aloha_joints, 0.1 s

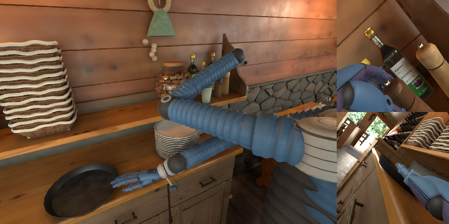R joints 60 -20 -93 75 -161 33 -127, 440 636 919, 8 48 -87, 34 81 48, 31, tips 62 120 84, 27 161 111, 4 173 117, -18 163 112. L joints 85 23 -65 111 35 -96 71, 729 -51 1324, 38 -9 -92, -92 2 -39, 71, tips 15 1 142, 23 -87 142, 6 -84 142, -11 -84 137. Torso joints 476. Camera -116 731 1558, 83 -40 -39, -45 -89 -4
[1.491, 0.397, -1.134, 1.940, 0.605, -1.673, 1.241, 0.61, 0.015, 0.001, 0.142, 0.023, -0.087, 0.142, 0.006, -0.084, 0.142, -0.011, -0.084, 0.137, 1.050, -0.353, -1.627, 1.317, -2.807, 0.582, -2.215, 0.27, 0.062, 0.120, 0.084, 0.027, 0.161, 0.111, 0.004, 0.173, 0.117, -0.018, 0.163, 0.112, 0.476]

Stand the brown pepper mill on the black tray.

[1.494, 0.394, -1.139, 1.939, 0.599, -1.674, 1.239, 0.62, 0.015, 0.002, 0.142, 0.023, -0.086, 0.142, 0.006, -0.084, 0.142, -0.011, -0.085, 0.137, 1.060, -0.357, -1.634, 1.309, -2.773, 0.588, -2.220, 0.27, 0.062, 0.120, 0.084, 0.027, 0.161, 0.110, 0.004, 0.172, 0.118, -0.019, 0.153, 0.121, 0.476]
